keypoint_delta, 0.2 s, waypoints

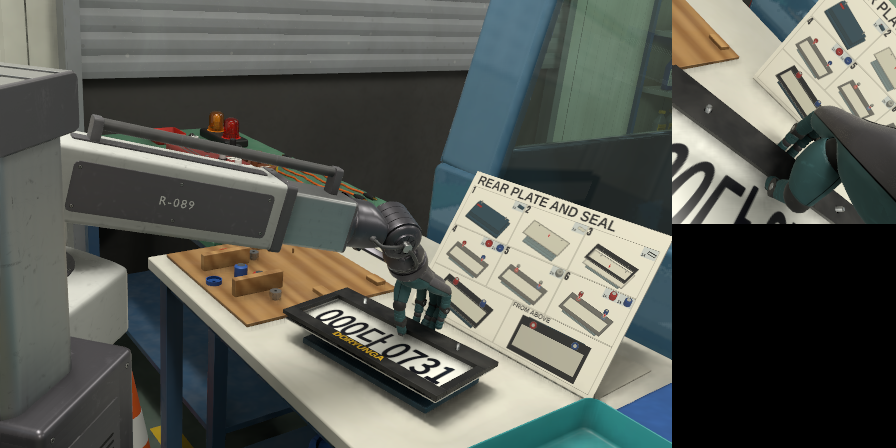R 177 582 1145, -4 100 -1, 69 3 73, 33, tips 15 23 122, 21 70 123, 4 70 123, -13 70 119, -28 67 108. Base. Camera 1444, 3 34 94, 100 -8 0

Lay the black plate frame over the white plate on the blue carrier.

R500500500509499508491499489t500504499i500498500m500499499r500500500l500500500 B500501500
